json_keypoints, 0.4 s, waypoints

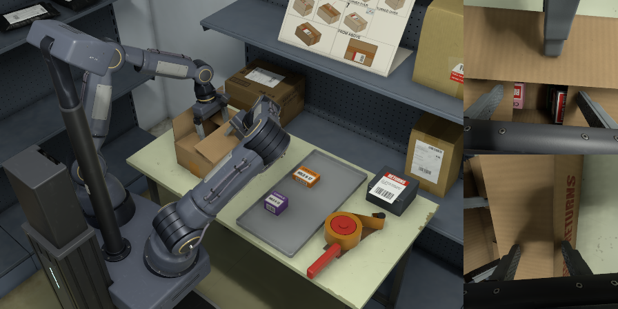R 486 -28 112, -3 58 -82, 6 -81 -58, 61. L 491 70 109, 1 -17 -98, -100 1 -1, 110. Base. Camera -490 -941 1218, 54 52 -66, 66 -75 -5
{"right": {"points": [489.8, -97.0, 210.1, 483.6, 5.2, 135.5, 488.1, -60.9, 88.7]}, "left": {"points": [490.4, 90.8, 227.0, 426.5, 70.2, 108.2, 556.4, 69.4, 109.5]}, "base": [0.0, 0.0, 0.000]}

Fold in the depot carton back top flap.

{"right": {"points": [488.9, -105.4, 181.5, 482.1, 2.8, 116.3, 485.8, -58.2, 64.2]}, "left": {"points": [487.5, 94.2, 268.0, 442.8, 74.9, 149.5, 532.8, 75.9, 149.5]}, "base": [-0.1, 0.1, 0.000]}
